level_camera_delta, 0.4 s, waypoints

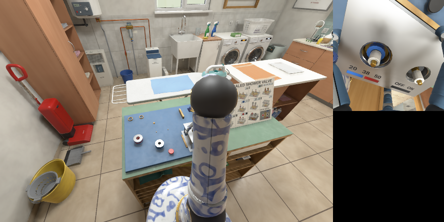R 197 593 458, 2 100 -7, 97 0 25, 142, tips 0 -84 144, 79 42 141, -78 42 142. Base. Camera 685, 0 68 73, 100 0 0

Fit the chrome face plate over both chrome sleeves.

R500506500503500500500t501505502i479496507m521495507 B500500500
